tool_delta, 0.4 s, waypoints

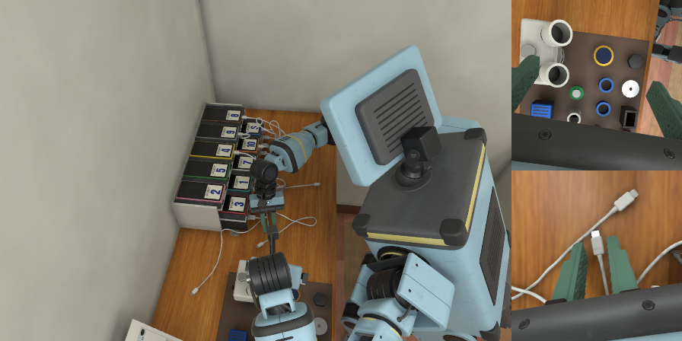R -6 1095 619, 5 87 -50, -99 0 -11, 22. L 17 847 355, 10 91 40, 97 0 -24, 110. Base. Camera 1125, -4 78 62, 100 5 0

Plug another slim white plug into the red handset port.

R491500516500500501500 L500500500 B500500500
